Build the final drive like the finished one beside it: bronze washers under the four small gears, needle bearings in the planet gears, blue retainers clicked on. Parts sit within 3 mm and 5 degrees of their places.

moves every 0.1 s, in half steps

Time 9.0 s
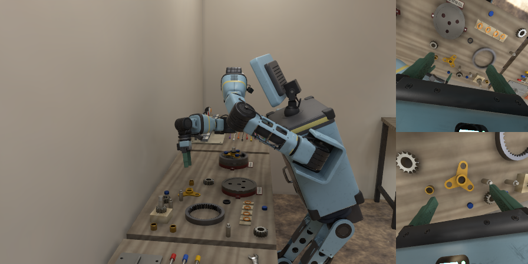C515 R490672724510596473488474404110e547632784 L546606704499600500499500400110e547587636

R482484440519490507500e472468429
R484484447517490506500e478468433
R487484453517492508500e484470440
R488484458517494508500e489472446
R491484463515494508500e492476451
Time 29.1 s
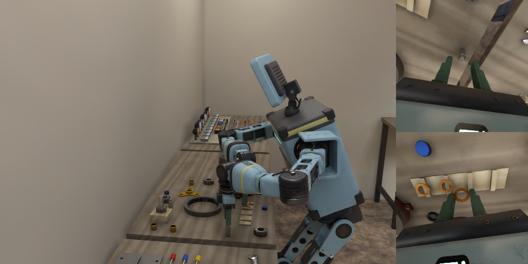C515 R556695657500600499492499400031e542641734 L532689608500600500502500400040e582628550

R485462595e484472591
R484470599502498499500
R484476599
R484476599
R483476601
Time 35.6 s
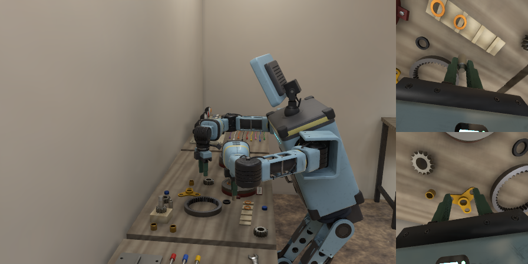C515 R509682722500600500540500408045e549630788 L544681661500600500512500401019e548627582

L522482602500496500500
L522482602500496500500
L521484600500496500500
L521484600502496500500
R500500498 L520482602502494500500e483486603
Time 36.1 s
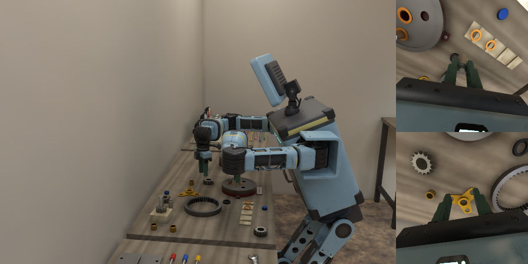C515 R509682722500600500540500408045e549630788 L550677689500600500516500401019e538625610

L520482602e491484605
L522484602500496500500e497486602
L523486600500496500500
L521488600502494500500
L516496586
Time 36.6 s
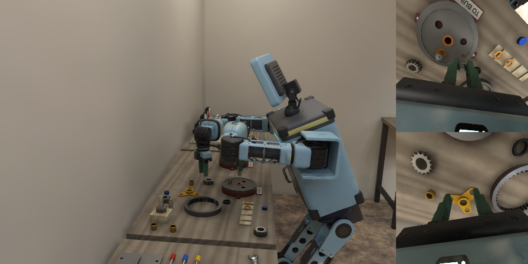C515 R509682722500600500540500408045e549630788 L556673717500600500521500402019e538622639

L511506563502496500500
L508510535
L503506513
L500502502
hold
hold
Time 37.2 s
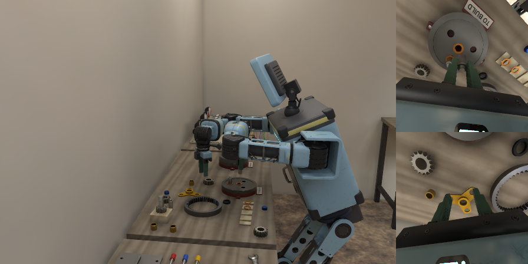C515 R509682721500600500540500408045e549630788 L557675723500600501522500403019e541622648

B501501495
B503504482
B505508465
B507511450
B509513440
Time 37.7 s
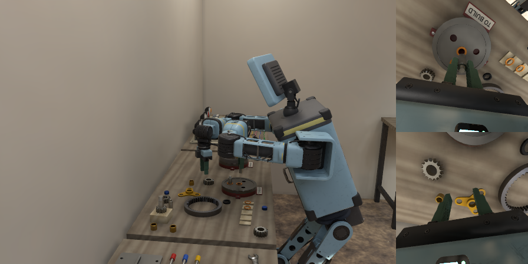C515 R511682728500600500533500406045e557630793 L558675727500600500515500401019e535622654

B510514438
B509512443
B507510454
B504506470
hold
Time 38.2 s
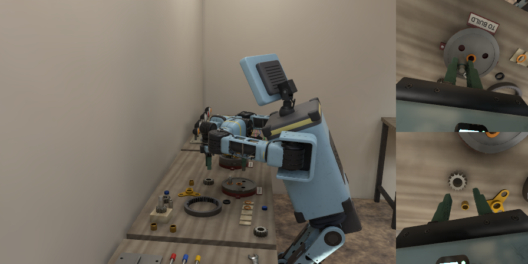C515 R517682747500600500512500401045e574630800 L563675735500600500494500400019e526622668

hold
hold
hold
hold
L500512500
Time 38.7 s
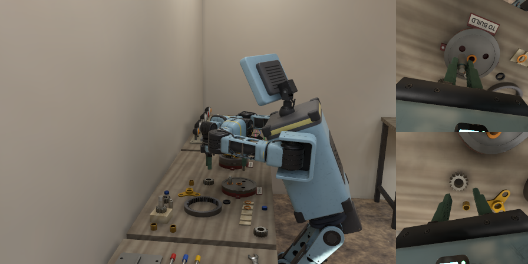C515 R517682747500600500512500401045e574630800 L563675736500600500494501400019e526622668

L500528498
L500546498
L500554498
L500550498
L500536498
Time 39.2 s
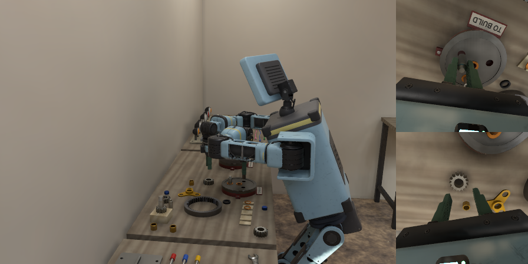C515 R517682747500600500512500401045e574630800 L563687735500600500494500400019e526629668

L502518499
hold
L500498500
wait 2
L500502502
L499504504
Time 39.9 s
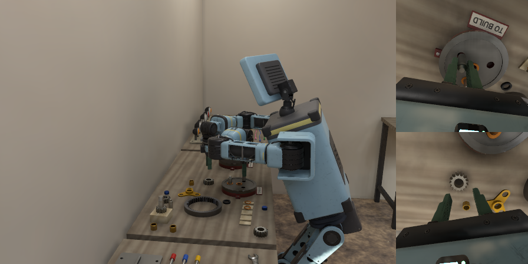C515 R517682747500600500512500401045e574630800 L563689735500600500494500400019e526630668

L500508502
L500508500
L500508500
L500508500
L502510500
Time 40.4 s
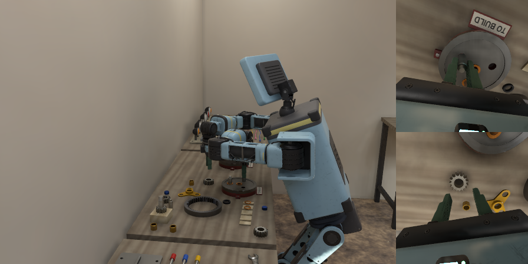C515 R517682747500600500512500401045e574630800 L563691736500600500494500400019e527631668

L500510500
L500510500
L500508500
L500506500
hold
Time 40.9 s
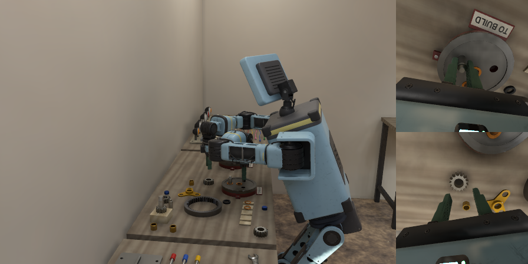C515 R517682747500600500512500401045e574630800 L563694736500600500494500400019e527633668

hold
L500498500
L500498500500500500510
L500498500500500500508
L500500500
hold
L500498500
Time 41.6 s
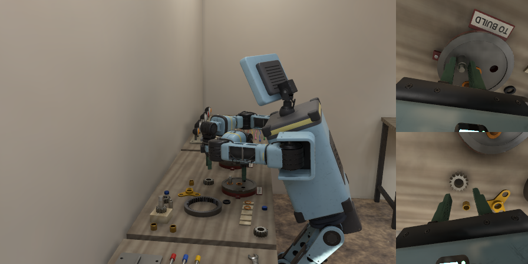C515 R517682747500600500512500401045e574630800 L563693736500600500494500400027e527632668

L500478500
L499454498
L493430486
L482420471500502500500
L467444442500504500500
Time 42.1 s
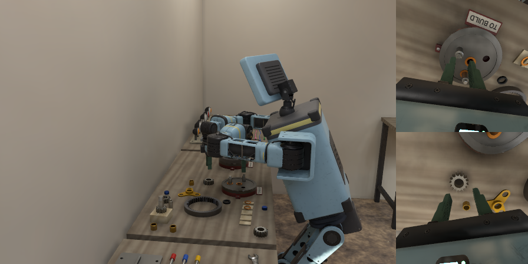C515 R517682747500600500512500401045e574630800 L562680733500600501493501400027e524625665

L452480418498504500500
L443500407498504500500
L438506408
L433508413500504500500
R502500499 L427508420
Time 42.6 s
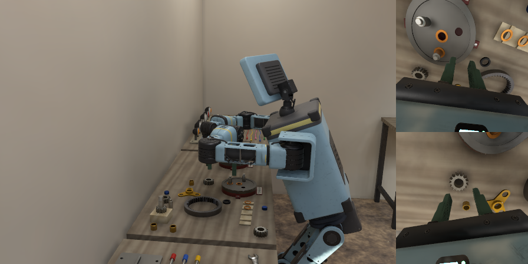C515 R517682747500600500512500401045e574630800 L546678709500600501490501401027e514625639

R508502485 L422506425498504500500
R515506471 L419506428498504500500
R524508452 L413508433500504502500
R532510438 L408508440500504502500
R535510432 L404508447
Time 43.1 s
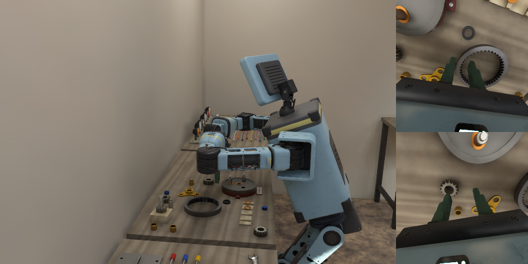C515 R521683739500600500512500401045e572632798 L526679692500600500486500401027e513626614

R535512432 L402506453500502500500e508496452
R536512431 L399506460500504500500
R538512431 L395506466500504502500
R538512431 L396510472500504502500
R536512431e473504458 L401510477500504502500
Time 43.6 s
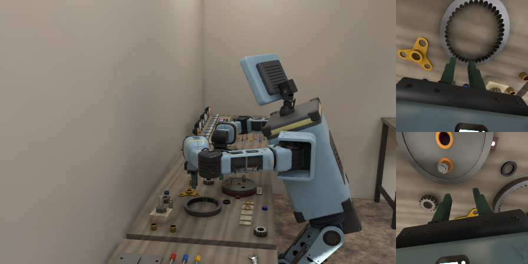C515 R532687719500600500512500401045e565635789 L495681680500600500483500401027e515627606

R535512432 L425518486
R535510432 L454526493500502502500
R538510431 L478518497
R538512431
R538512431
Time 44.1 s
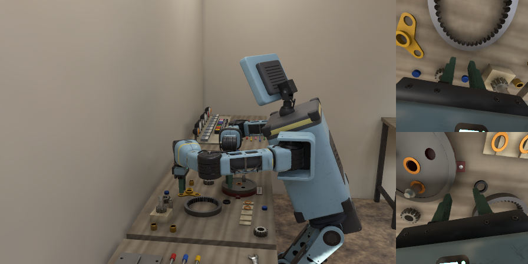C515 R542690700500600500512500401045e558637775 L484685678500600500481500402027e514629607

R536512431
R536510431
R536512431
R535514432
R535514432e488506431
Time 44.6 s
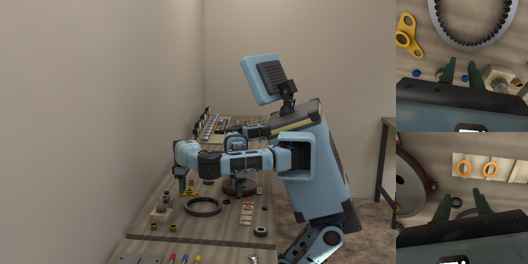C515 R552693681500600500512500401045e554641758 L484685678500600500482500402027e514629607

R535516432
R532518438
R524520452 L500500500
R516522469
R508514485500500500500
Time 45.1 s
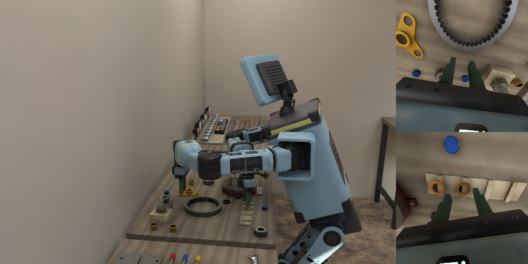C515 R559698667500600500512500401045e553644744 L484685678500600500482500402027e514629607

R503504497
hold
hold
R500508502
R500514502
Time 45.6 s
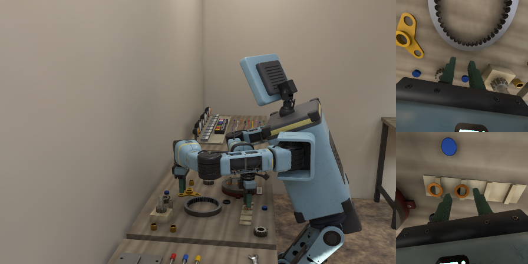C515 R559700666500600500512500401045e553645743 L484685678500600500481500402027e514629607

R500516500
R500514500
R500512500
R500508500
hold
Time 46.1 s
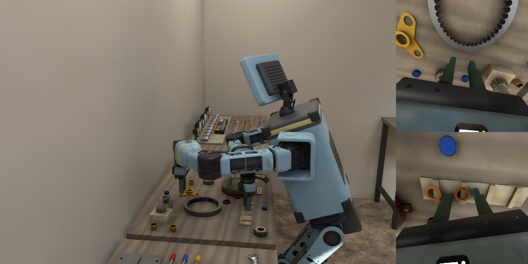C515 R559703666500600500512500401045e553647743 L484685678500600500482500402027e514629607

hold
hold
R500500500500500500460 L500500500500500500505
R500500500500500500460
R500500500500500500463
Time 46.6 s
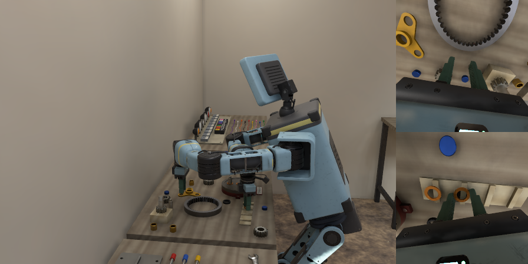C515 R559703666500600500512500401032e553647743 L484685678500600500482500402032e514629607

hold
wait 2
R501490502500498500500 L494494499
R500472508500494500500 L483482492
R500454527500492500500 L462486480
R502446552500490500500 L438506466
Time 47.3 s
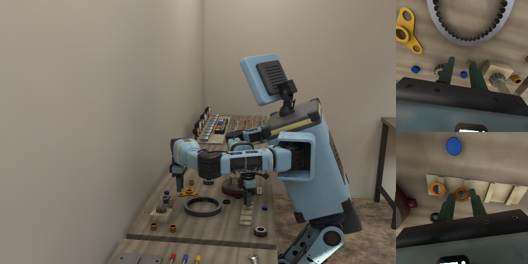C515 R559699667500600500515500401032e553644746 L481683677500600500481500402032e514628607

R503448573500490500500 L436524466
R504454585500490498500e507468582 L457532475
R506462592502490499500 L479528486
R506466592502490500500 L491512496
R506470594500488500500
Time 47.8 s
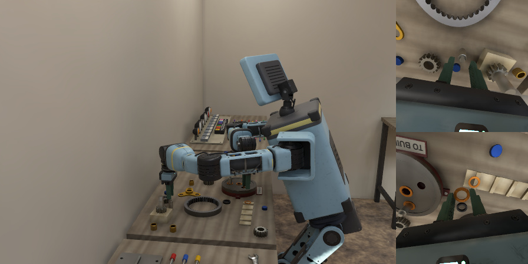C515 R561686691499600500525500403032e555637768 L469689670500600500482500402032e514631608

R504470594500488498500
R504470594500490498500
R504468594502490500500
R506472594502490500500
R506478594500490498500
